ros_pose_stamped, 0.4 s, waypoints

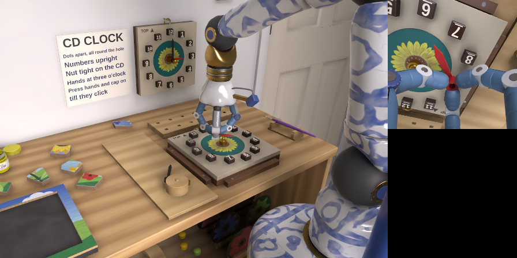R 400 73 88, -1 1 -100, 18 98 1, 10, tips 0 -13 130, 11 7 132, -11 7 132. Base. Camera -166 559 489, 71 -53 -46, -58 -81 3
pose: {position: {x: 0.4000, y: 0.0728, z: 0.0881}, orientation: {x: -0.091, y: -0.996, z: -0.003, w: 0.006}}
gripper: {position: 0.0102}
thumb: {thumb_x: 0.0000, thumb_y: -0.0135, thumb_z: 0.1304}
index: {index_x: 0.0113, index_y: 0.0066, index_z: 0.1321}
middle: {middle_x: -0.0110, middle_y: 0.0065, middle_z: 0.1321}
base: {forward: 0.0000, left: 0.0000, turn_left: 0.000}

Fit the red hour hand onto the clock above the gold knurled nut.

pose: {position: {x: 0.4182, y: 0.0402, z: 0.0869}, orientation: {x: 0.180, y: -0.984, z: -0.003, w: -0.001}}
gripper: {position: 0.0000}
thumb: {thumb_x: 0.0000, thumb_y: -0.0114, thumb_z: 0.1297}
index: {index_x: 0.0062, index_y: 0.0034, index_z: 0.1282}
middle: {middle_x: -0.0050, middle_y: 0.0040, middle_z: 0.1286}
base: {forward: 0.0000, left: 0.0001, turn_left: 0.000}
